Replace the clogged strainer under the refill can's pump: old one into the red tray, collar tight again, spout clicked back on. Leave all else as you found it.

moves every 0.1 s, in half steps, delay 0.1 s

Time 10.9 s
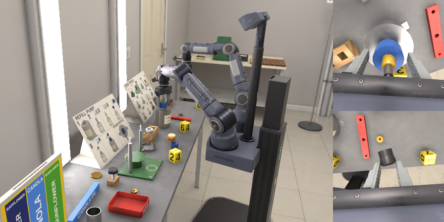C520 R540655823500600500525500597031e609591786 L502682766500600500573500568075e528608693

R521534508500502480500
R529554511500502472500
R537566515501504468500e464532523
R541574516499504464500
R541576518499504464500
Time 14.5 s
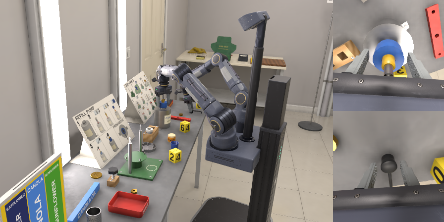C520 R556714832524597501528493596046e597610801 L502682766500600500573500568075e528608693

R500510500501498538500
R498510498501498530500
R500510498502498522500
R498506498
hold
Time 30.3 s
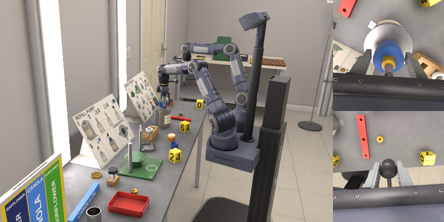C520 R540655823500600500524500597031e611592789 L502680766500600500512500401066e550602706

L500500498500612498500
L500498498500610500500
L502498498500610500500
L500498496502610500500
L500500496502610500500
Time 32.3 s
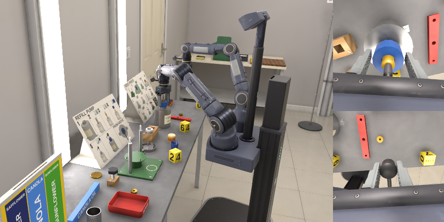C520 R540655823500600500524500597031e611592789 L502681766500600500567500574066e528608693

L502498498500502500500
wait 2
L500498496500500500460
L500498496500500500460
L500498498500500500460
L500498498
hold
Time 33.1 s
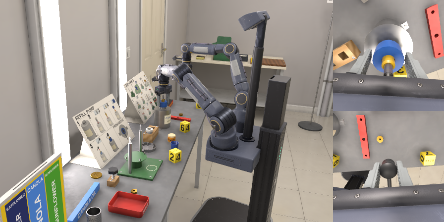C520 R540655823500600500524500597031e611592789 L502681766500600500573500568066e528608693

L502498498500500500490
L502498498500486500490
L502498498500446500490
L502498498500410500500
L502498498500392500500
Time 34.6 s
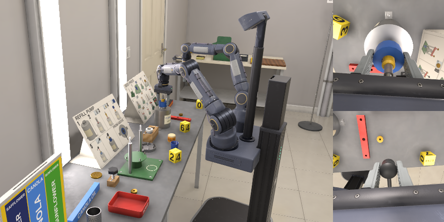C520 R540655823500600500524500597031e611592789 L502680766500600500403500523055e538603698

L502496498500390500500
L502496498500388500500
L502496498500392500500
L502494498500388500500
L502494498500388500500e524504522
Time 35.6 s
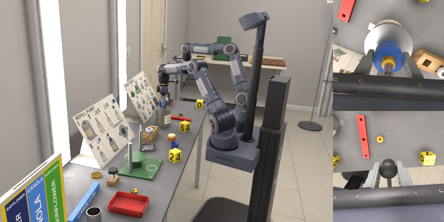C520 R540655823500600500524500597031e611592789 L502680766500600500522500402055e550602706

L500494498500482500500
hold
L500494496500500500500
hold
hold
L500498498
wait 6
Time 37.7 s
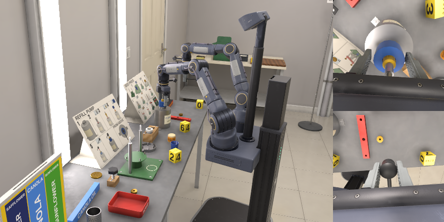C520 R540655823500600500524500597031e611592789 L502680766500600500545500411066e551603707

L502496496500580500500
L500496496500604500500
L500498496500608500500
L500498498500610500500
L500498496500610500500
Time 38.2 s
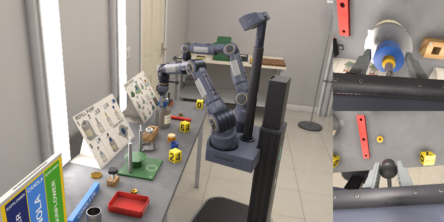C520 R540655823500600500524500597031e611592789 L502680766500600500469500405066e547602704

L500498496500610500500
L500500496500612500500
L500500498500610500500
L502500498500610500500
L502498498500610500500
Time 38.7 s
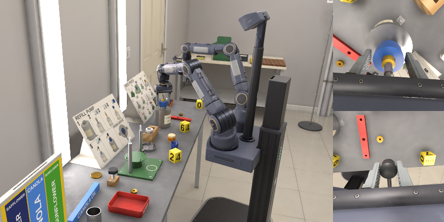C520 R540655823500600500524500597031e611592789 L502680766500600500403500475066e541602700

L502498498500608500500
L500498498500612500500
L500500496500612500500
L500500496500610500500
L500498496500610500500
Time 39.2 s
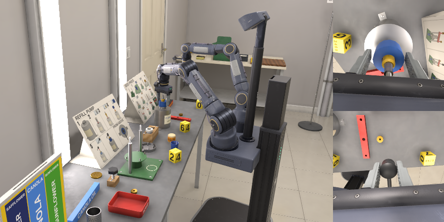C520 R540655823500600500524500597031e611592789 L502680766500600500426500568066e536604697

L500498498500612500500
L502500498500610500500
L502500498500608500500
L502500498500608500500
L500500498500610500500
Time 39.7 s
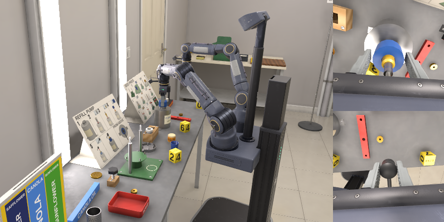C520 R540655823500600500524500597031e611592789 L502680766500600500518500598066e531607694

L500498498500608500500
L500498496500576500500
L500498496500530498500
hold
L500498498502500500500
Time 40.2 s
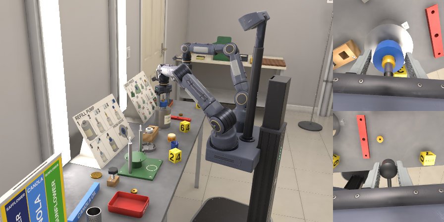C520 R540655823500600500524500597031e611592789 L502680766500600499573500568066e527609693

hold
L502498498
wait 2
L500498498500500500460
L500498498500500500460
L502498498500500500460
hold
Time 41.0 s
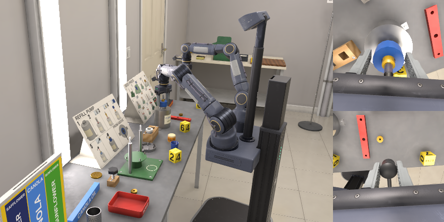C520 R540655823500600500524500597031e611592789 L502680766500600500573500568066e527609692

L502500496500500500460
L502500496500500500490
L502500496500484500490
L502498496500442500490
L502498498500408500500
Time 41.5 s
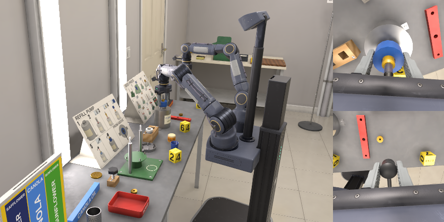C520 R540655823500600500524500597031e611592789 L502680766500600500570500571054e527609692

L502498498500392500500e523488514
L502498498500390500500
L502498498500390500500
L502498498500390500500
L502498498500392500500
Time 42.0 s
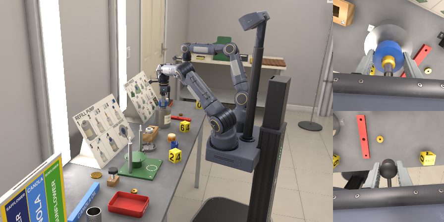C520 R540654823500600500524500597031e611592789 L502680766500600500486500599054e532606695

L502498498500392500500
L502498498500390500500
L502498498500392500500
L502498498500392500500
L502498498500390500500
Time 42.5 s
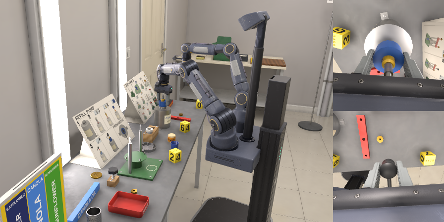C520 R540654823500600500524500597031e611592789 L502680766500600500410500543054e537603698

L502498498500392500500
L502498498500390500500
L502498498500392500500
L502496498500392500500
L502496498500390500500
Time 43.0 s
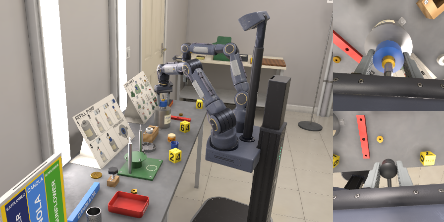C520 R540655823500600500524500597031e611592789 L502680766500600500415500448054e542602701

L500496498500392500500
L500496498500392500500
L500496498500394500500
L500496498500392500500
L500496498500390500500e524506522
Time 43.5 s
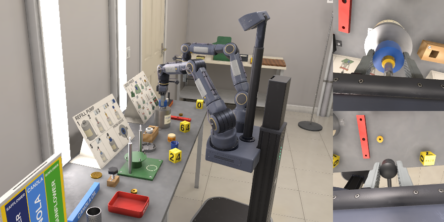C520 R540654823500600500524500597031e611592789 L502680766500600500497500400054e548602704

L500496498500392500500
L500496496500394500500
L500496496500390500500
L500496496500390500500
L502496496500390500500
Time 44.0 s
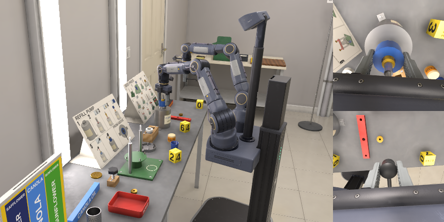C520 R540655823500600500524500597031e611592789 L502679766500600500582500443054e554603709

L502496496500392500500
L502496496500392500500
L502496496500408500500
L500498496500448500500
hold
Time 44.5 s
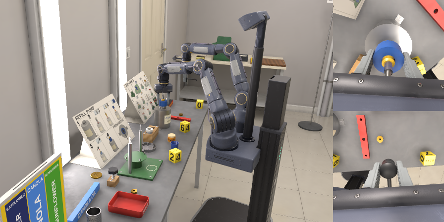C520 R540654823500600500524500597031e611592789 L502679766500600500594500534054e558604713

hold
hold
hold
L502498496500500500510
hold
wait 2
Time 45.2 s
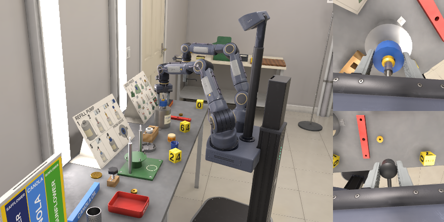C520 R540655823500600500524500597031e611592789 L502679766500600500591500540055e559605713

hold
hold
L500492498
L500476498
L500458498
L500452496
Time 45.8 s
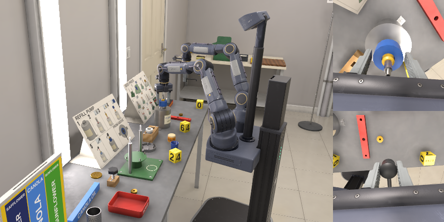C520 R540655823500600500524500597031e611592789 L502677766500600500592500540064e559604713

L500458496
L500478498
L500492498
hold
hold
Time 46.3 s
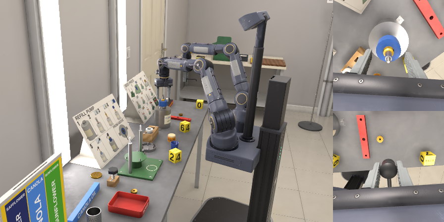C520 R540655823500600500524500597031e611592789 L502669766500600500592500540064e558603711

L502500496500500500460
L502500498500500500460
L502498498500500500460
L500498498500500500460
L500498496500500500460
L500500496500500500467
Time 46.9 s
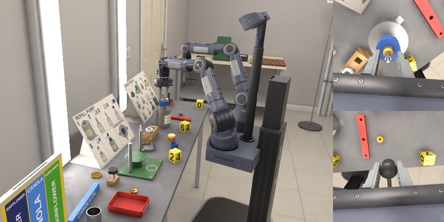C520 R540655823500600500524500597031e611592789 L502669766500600500592500540026e558603711

hold
hold
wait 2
L502492498
L502476498
L500452496
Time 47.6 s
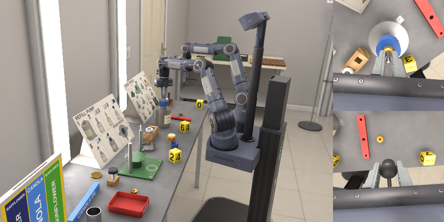C520 R540655823500600500524500597031e611592789 L502669766500600500592500540012e558603711

L499426494
L494420481
L482440448
L471470419
L466494403
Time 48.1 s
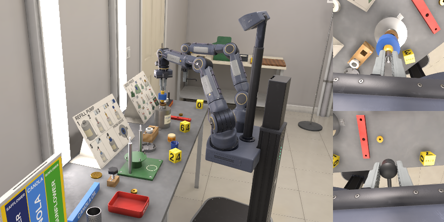C520 R540655823500600500524500597031e611592789 L500653762500600500592500540012e557599707

L466512401e504468458
L464520401e499474462
L466530405
L471548417
L478570432
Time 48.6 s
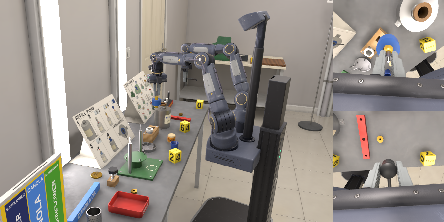C520 R540654823500600500524500597031e611592789 L491657737500600500592500540012e557591695

L486586457
L494592477
L499578492
L500556496500500500500
L502528498
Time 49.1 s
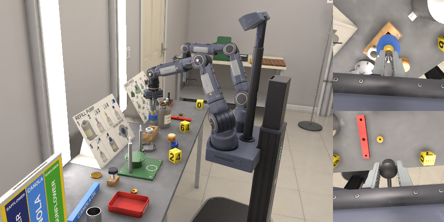C520 R540655823500600500524500597031e611592789 L487678727500600500591500540012e554592695

L502506498
hold
hold
L500510498
L500524500
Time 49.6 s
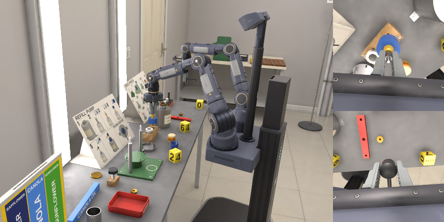C520 R540654823500600500524500597031e611592789 L487682727500600500592500540012e553593696

L500536500
L500538498
L502542498
L502544498
L502536498
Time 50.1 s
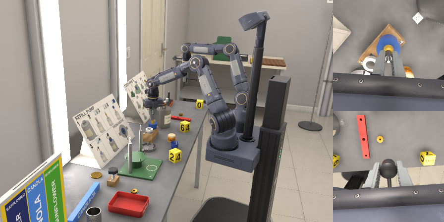C520 R540655823500600500524500597031e611592789 L487692727500600500592500540012e550596699

L500524496
L500510498
hold
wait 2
L502498498500500500540
L502498498500500500540
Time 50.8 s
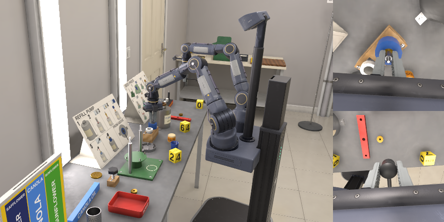C520 R540655823500600500524500597031e611592789 L487697727500600500591500540012e549598700

L500498498500500500540
L500498498500500500540
L500498498500500500531
hold
hold
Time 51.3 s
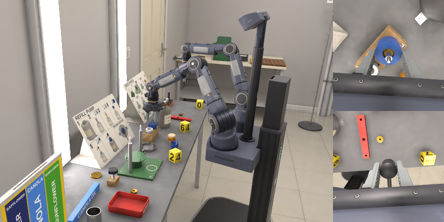C520 R540655823500600500524500597031e611592789 L487697727500600500591500540057e549598700

hold
L502484498
L502456498
L502424500
L503404506
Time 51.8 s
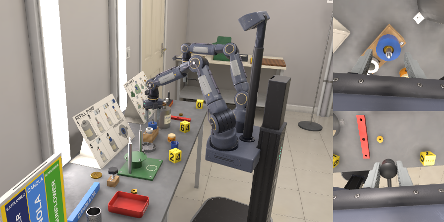C520 R540655823500600500524500597031e611592789 L487691727500600500592500540062e550596699

L510400523
L522414550
L531438577
L538464594
L541486600
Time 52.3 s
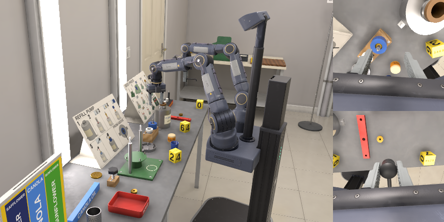C520 R540654823500600500524500597031e611592789 L492669740500600500592500540062e556593698

L541494602
L538510596
L533536579502500500500
L524554552
L510554523
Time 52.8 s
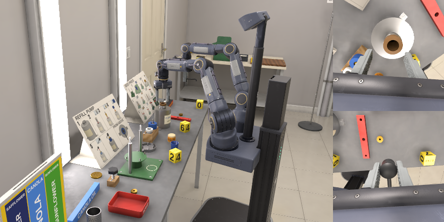C520 R540655823500600500524500597031e611592789 L502673764500600499591500540062e558602710

L502540504
hold
hold
L500498496
hold
L500498498500500500460
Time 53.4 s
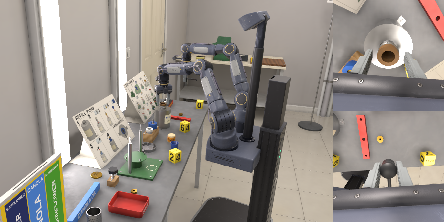C520 R540655823500600500524500597031e611592789 L502680766500600500591500540062e558605713

L500498498500500500460
L500500496500500500460
L500500496500500500460
L500498498500500500460
L502498498500500500490
